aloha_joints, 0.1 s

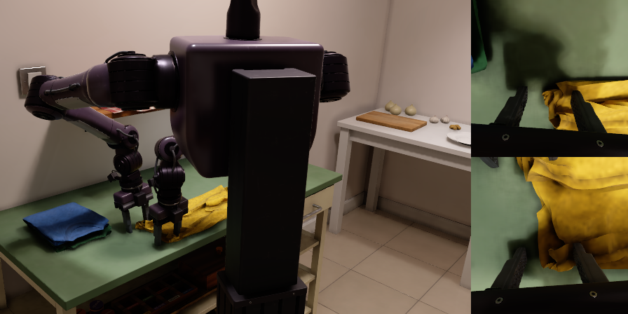R joints 67 -8 -113 80 -66 -29 152, 345 99 796, 17 1 -98, 43 -90 7, 60. L joints 74 37 -113 87 -54 -5 -14, 444 169 796, -5 -11 -99, 45 -89 8, 56. Torso joints 809. Base. Camera -892 378 1492, 88 -34 -33, -35 -94 4
[1.296, 0.646, -1.967, 1.521, -0.943, -0.090, -0.249, 0.51, 1.176, -0.132, -1.977, 1.399, -1.144, -0.505, 2.654, 0.55, 0.809, 0.000, 0.000, 0.000]

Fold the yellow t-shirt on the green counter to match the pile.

[1.291, 0.643, -1.968, 1.513, -0.938, -0.089, -0.253, 0.51, 1.173, -0.131, -1.980, 1.392, -1.137, -0.503, 2.646, 0.55, 0.809, 0.000, 0.000, 0.000]
